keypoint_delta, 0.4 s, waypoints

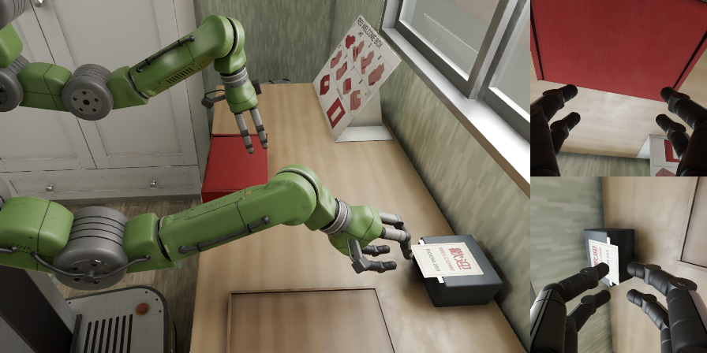R 239 527 407, 78 62 5, -62 79 -4, 20, tips 18 -18 147, 18 18 146, -18 17 146, -18 -18 146. L -31 496 752, 23 97 5, -20 0 98, 94, tips 18 55 147, 18 -55 147, -18 -55 146, -18 55 146. Base. Camera 646, 0 65 76, 100 0 0

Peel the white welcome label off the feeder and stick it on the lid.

R548536500503496500497504500t500500500i500500500m500500500r500500500 L499501501500500504501499495i500500500m500500500r500500500 B500501500
